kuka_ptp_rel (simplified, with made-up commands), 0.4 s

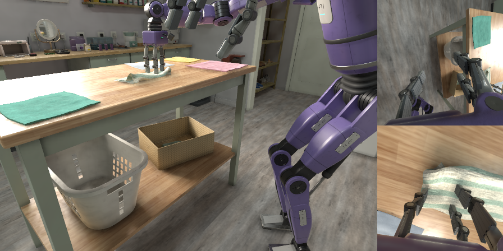R joints 80 43 -44 66 64 -93 62, 697 -184 876, 0 0 -100, 51 86 0, 60. L joints 67 127 -70 107 -42 41 43, 472 504 1054, 41 -23 -88, 77 -44 47, 74. Torso joints 458. Camera 471 881 1063, 6 -91 -41, -100 -7 1

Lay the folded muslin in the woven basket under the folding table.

R: PTP_REL {A1 -0.19, A2 -0.08, A3 -0.03, A4 -0.13, A5 -0.11, A6 0.25, A7 -0.10}
